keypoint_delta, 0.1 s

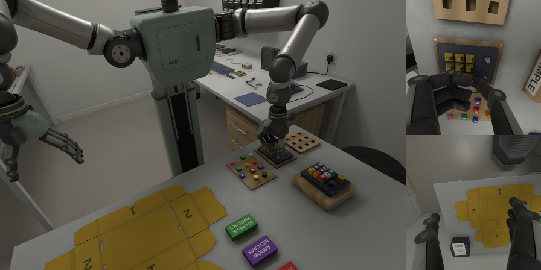R -430 342 427, 0 100 0, 89 0 46, 126, tips 0 -75 145, 23 74 147, 0 74 147, -23 74 147. L 215 563 676, 0 100 -1, 47 -1 -88, 0, tips 0 -3 143, 23 -11 108, 0 -11 108, -23 -11 108. Base. Camera 603, -6 56 82, 99 10 0

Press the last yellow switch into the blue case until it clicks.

R500499501500499499500499499 L486482522t500505504i500500501m500500500r500499501 B500500500
